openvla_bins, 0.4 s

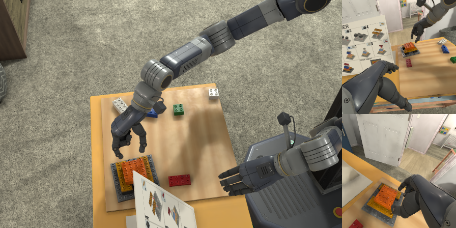R -113 107 1164, 13 84 53, -95 26 -19, 29, tips 15 17 124, 15 78 125, 7 43 74, -10 40 65, -21 39 59. L 192 153 1103, -16 21 96, 92 -31 22, 96, tips 15 12 123, 21 -106 124, 4 -106 125, -13 -107 122, -28 -104 102. Base. Camera 1103, 0 -59 -81

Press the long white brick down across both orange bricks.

110 72 174 123 117 106 81 128 126 129 128 130 129 128 128 128 128 128 128 128 128 128 128 128 128 128 128 128 255 128 128 128 128 128 128 128 128 128 128 128 128 128 128 128 128 128 128
